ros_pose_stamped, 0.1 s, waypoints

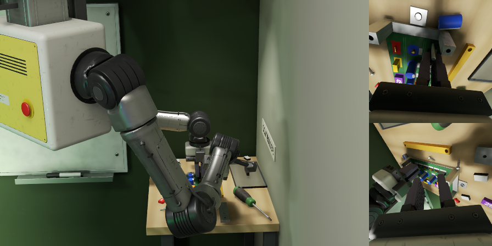R 510 -112 95, 38 53 -76, -56 -52 -64, 27. L 575 17 37, 1 0 -100, 72 -69 0, 7. Base. Camera -758 -1237 884, 67 66 -34, 70 -71 -2
right_pose: {position: {x: 0.5103, y: -0.1116, z: 0.0954}, orientation: {x: -0.869, y: 0.353, z: -0.081, w: 0.337}}
right_gripper: {position: 0.0272}
left_pose: {position: {x: 0.5753, y: 0.0172, z: 0.0370}, orientation: {x: -0.920, y: -0.392, z: -0.004, w: 0.001}}
left_gripper: {position: 0.0069}
base: {forward: 0.0000, left: 0.0000, turn_left: 0.000}

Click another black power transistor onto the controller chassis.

right_pose: {position: {x: 0.5111, y: -0.1110, z: 0.0955}, orientation: {x: -0.870, y: 0.352, z: -0.077, w: 0.336}}
left_pose: {position: {x: 0.5755, y: 0.0169, z: 0.0370}, orientation: {x: -0.922, y: -0.388, z: -0.001, w: -0.003}}
left_gripper: {position: 0.0149}
base: {forward: 0.0000, left: 0.0001, turn_left: 0.000}
